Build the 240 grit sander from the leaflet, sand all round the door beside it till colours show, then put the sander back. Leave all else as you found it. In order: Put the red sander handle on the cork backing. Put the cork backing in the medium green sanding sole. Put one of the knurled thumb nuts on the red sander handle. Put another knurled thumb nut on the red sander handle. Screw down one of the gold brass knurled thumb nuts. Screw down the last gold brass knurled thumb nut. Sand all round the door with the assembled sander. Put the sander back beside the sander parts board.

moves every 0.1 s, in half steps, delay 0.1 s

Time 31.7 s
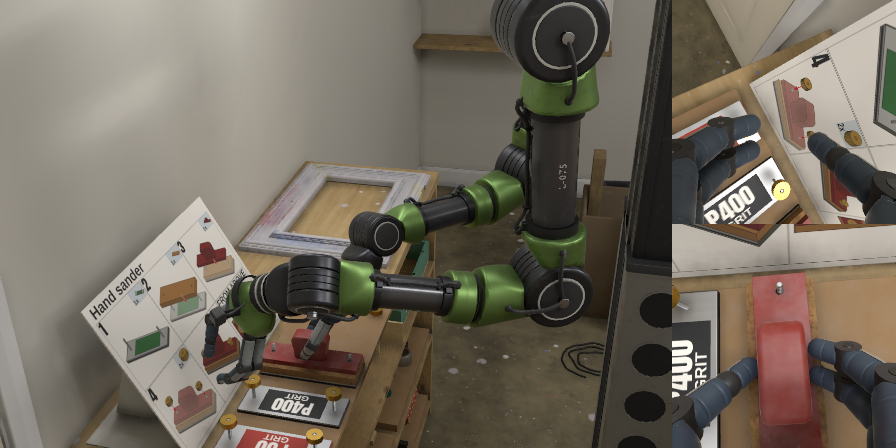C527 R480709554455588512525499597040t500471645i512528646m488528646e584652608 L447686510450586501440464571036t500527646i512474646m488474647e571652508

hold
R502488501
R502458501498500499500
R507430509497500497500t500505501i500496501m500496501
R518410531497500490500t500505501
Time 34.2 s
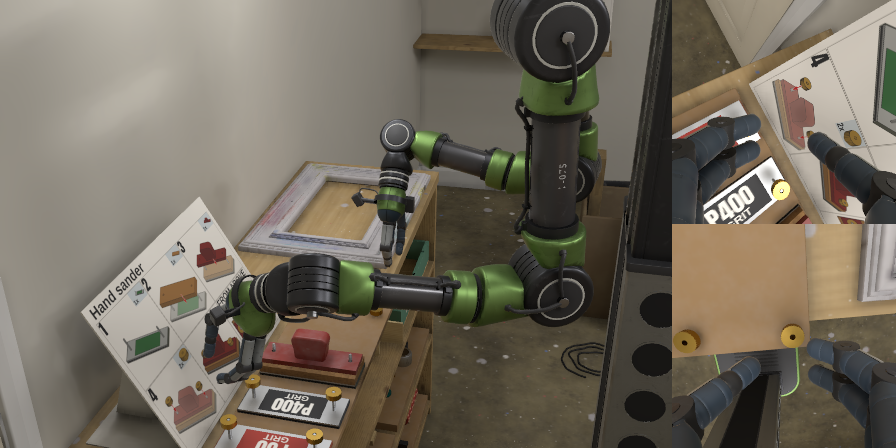C527 R520704627499600499527501596036t500473645i512526646m488526647e603652608 L447686510450586501440464572036t500527646i512474646m488474647e571652508

hold
R502500501
R502502501
R499522502
R497548501
R497564501501500498500
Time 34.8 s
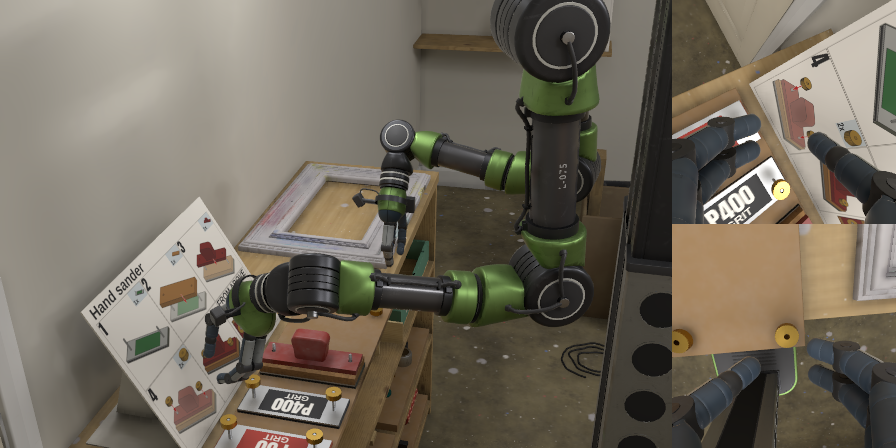C527 R520705628500600500527500596036t500473645i512526646m488526647e603652608 L447686510450586501440464571036t500527646i512474646m488474647e571652508

R499568502
R500560500
R502548501
R503532499
R503516499
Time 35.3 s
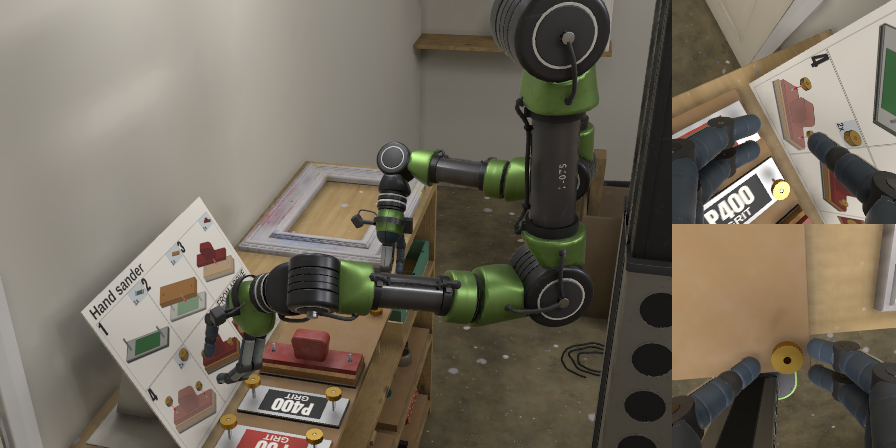C527 R519718628501600500527500596036t500473645i512526646m488526647e601652609 L447686510450586501440464572036t500527646i512474646m488474647e571652508

hold
Rt500502500i500498500m500497500
Rt500510500i500489500m500489500
Rt500502500i500498500m500498500
Rt500501500i500499500m500498500
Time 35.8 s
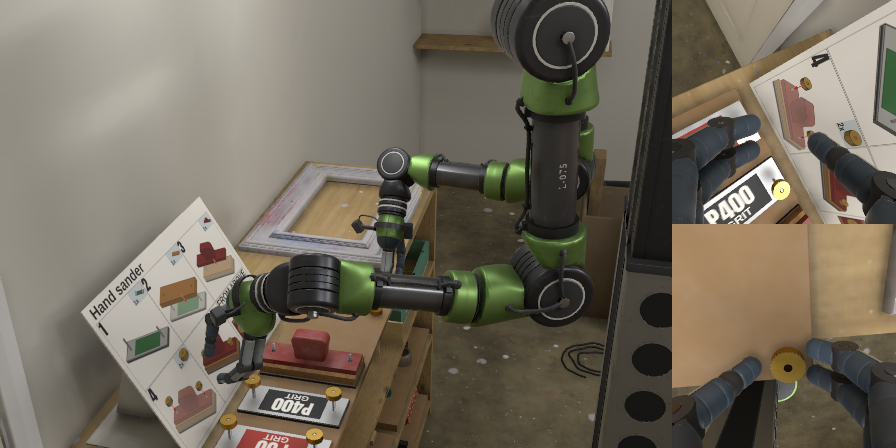C527 R519720628500600500527500596026t500478645i512521647m488521647e601652609 L447686510450586501440464571036t500527646i512474646m488474647e571652508

Rt500505500i500495500m500494500
Rt500505500i500495500m500494500
Ri500495500m500494500
Ri500499500m500498499
Rt500505498i500497499m500495498
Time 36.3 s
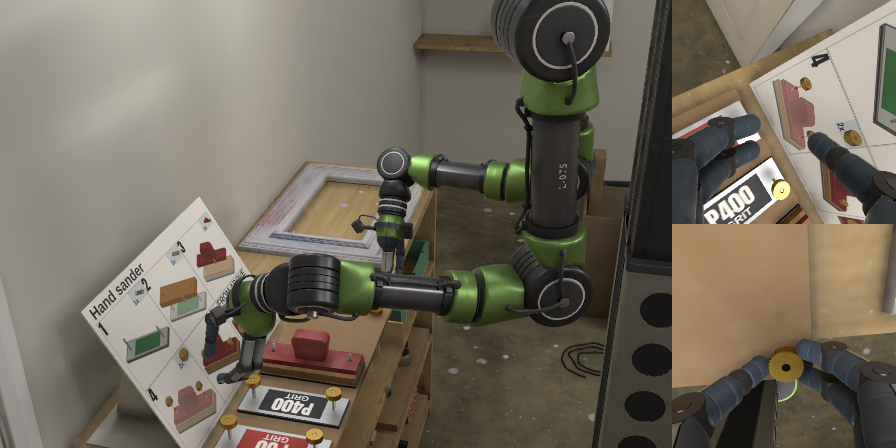C527 R519720628500600500527500596019t500481646i512517647m488517647e601652609 L447686510450586501440464572036t500527646i512474646m488474647e571652508

Rt500509497i500494498m500492497
Rt500510496i500493497m500491497
Rt500510496i500492497m500490496
hold
Rt500506498i500495498m500492497
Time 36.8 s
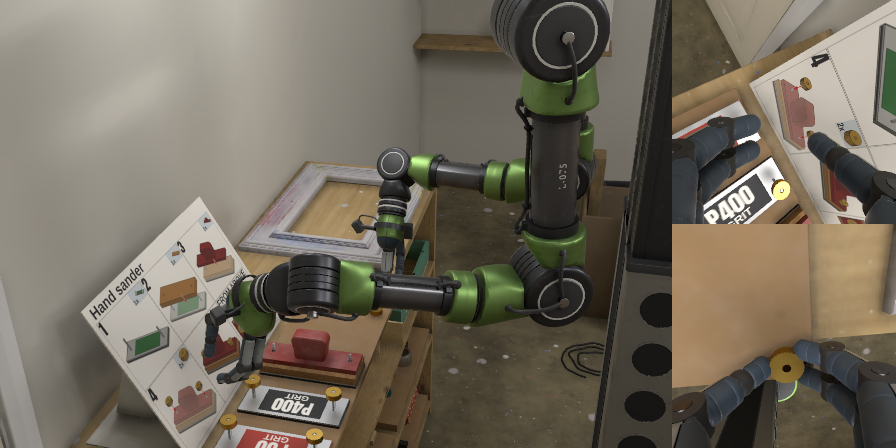C527 R519720628500600500527500596016t500483645i512516646m488517647e601652609 L447686510450586501440464572036t500527646i512474646m488474647e571652508

Ri500496499m500493498
hold
hold
R502468501500500504500 L522500526499506497500
R502434501503498510500 L544502555497514497500
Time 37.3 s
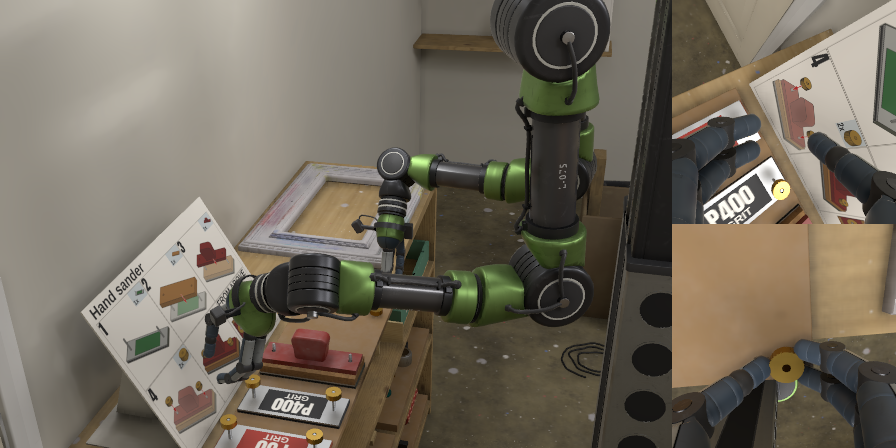C527 R519720628500600500527500596017t500482645i512516646m488517647e601652609 L447686510450586501440464572036t500527646i512474646m488474647e571652508

R497404503506496522500 L565504583496520494500
R491388507511492532500 L576504598494524493500
R475388520512490539500 L582508605494526493500
R457396532513490542500 L583510608494526493500
R439414544515490543500t500508498i500494498m500492497 L583512608495526491500
